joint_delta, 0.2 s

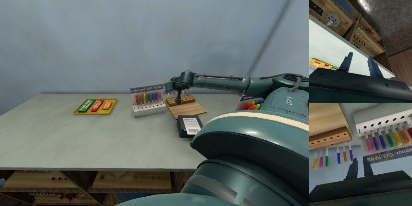R joints 52 95 -56 118 46 -54 65, 480 -497 186, 73 -30 -62, 39 92 1, 17. L joints 120 60 -125 122 -103 59 -125, 467 244 139, 42 -7 -90, 17 99 0, 46. Torso joints 370. Base. Head -40 36. Camera 96 -56 495, 62 -52 -58, -64 -77 0

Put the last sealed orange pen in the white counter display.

R547536447440557571418504 L500499500500500500500500 B500500500
